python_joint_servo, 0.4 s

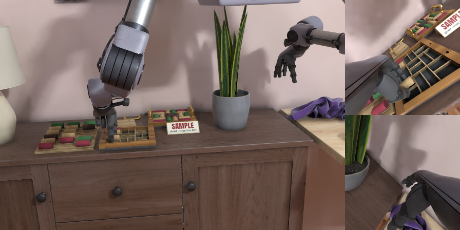R joints -37 28 137 9 -61 23, 301 -329 185, 0 1 -100, 100 0 0, 96, tips 15 -12 123, 26 105 124, 5 106 125, -16 106 122, -40 102 103. L joints -33 26 109 26 -38 -6, 293 366 35, 0 0 -100, -98 21 0, 22, tips 15 -26 124, 22 -65 125, 5 -62 125, -12 -43 56, -28 -40 51. Torso joints 599. Base. Camera -1003 505 499, 92 -26 -29, -28 -96 -3
right.servo_j([-0.648, 0.494, 2.392, 0.160, -1.064, 0.408])
right.gripper.move(0.096)
right.move_thumb(0.015, -0.012, 0.123)
right.move_index(0.026, 0.105, 0.124)
right.move_middle(0.005, 0.106, 0.125)
right.move_ring(-0.016, 0.106, 0.122)
right.move_little(-0.040, 0.102, 0.103)
left.servo_j([-0.570, 0.445, 1.897, 0.457, -0.655, -0.109])
left.gripper.move(0.022)
left.move_thumb(0.015, -0.026, 0.124)
left.move_index(0.022, -0.065, 0.125)
left.move_middle(0.005, -0.062, 0.125)
left.move_ring(-0.012, -0.043, 0.056)
left.move_little(-0.028, -0.040, 0.051)
torso.move(0.599)
base.move(0.000, 0.000, 0.000)

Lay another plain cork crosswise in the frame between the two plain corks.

right.servo_j([-0.644, 0.491, 2.392, 0.161, -1.066, 0.405])
left.servo_j([-0.566, 0.558, 1.935, 0.492, -0.677, -0.023])
left.gripper.move(0.036)
left.move_thumb(0.015, -0.021, 0.124)
left.move_index(0.023, -0.071, 0.126)
left.move_middle(0.005, -0.073, 0.126)
left.move_ring(-0.012, -0.040, 0.064)
left.move_little(-0.027, -0.038, 0.058)
